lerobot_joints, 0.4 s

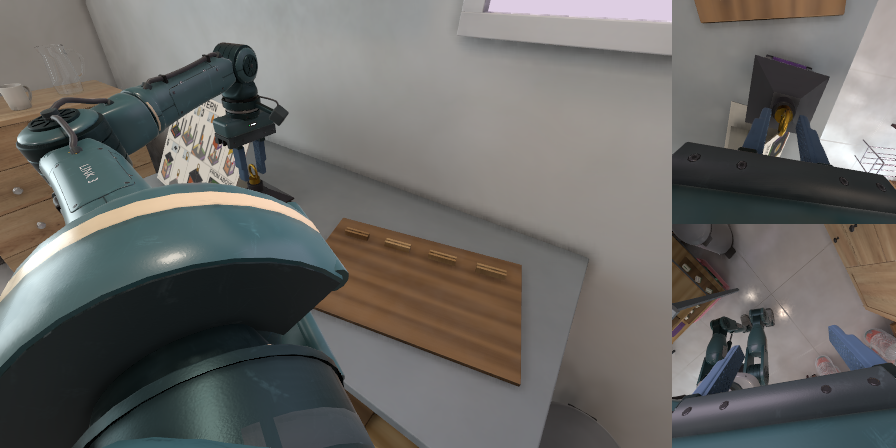R joints 168 82 -130 125 -59 115 -134, 270 -353 1143, 0 0 -100, 0 -100 0, 110. L joints 90 111 -81 75 87 -99 -103, 187 716 999, -1 0 -100, -92 -39 0, 34. Torso joints 385. Base. Head 64 37. Camera 68 78 1327, 35 72 -60, 90 -44 0
{"right_j1.pos": 168.3, "right_j2.pos": 82.4, "right_j3.pos": -129.7, "right_j4.pos": 124.9, "right_j5.pos": -59.1, "right_j6.pos": 115.5, "right_j7.pos": -133.7, "right_grip.pos": 100, "left_j1.pos": 89.8, "left_j2.pos": 110.8, "left_j3.pos": -81.1, "left_j4.pos": 75.3, "left_j5.pos": 87.4, "left_j6.pos": -98.6, "left_j7.pos": -102.5, "left_grip.pos": 31, "t1.pos": 385.0, "forward.pos": 0.0, "left.pos": 0.0, "turn_left.pos": 0.0, "pan.pos": 63.7, "tilt.pos": 36.9}

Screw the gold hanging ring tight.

{"right_j1.pos": 168.2, "right_j2.pos": 82.6, "right_j3.pos": -129.8, "right_j4.pos": 125.1, "right_j5.pos": -59.3, "right_j6.pos": 115.4, "right_j7.pos": -133.7, "right_grip.pos": 100, "left_j1.pos": 91.2, "left_j2.pos": 110.5, "left_j3.pos": -81.8, "left_j4.pos": 75.1, "left_j5.pos": 86.7, "left_j6.pos": -99.2, "left_j7.pos": -54.0, "left_grip.pos": 38, "t1.pos": 386.2, "forward.pos": 0.0, "left.pos": 0.1, "turn_left.pos": 0.0, "pan.pos": 63.6, "tilt.pos": 36.9}
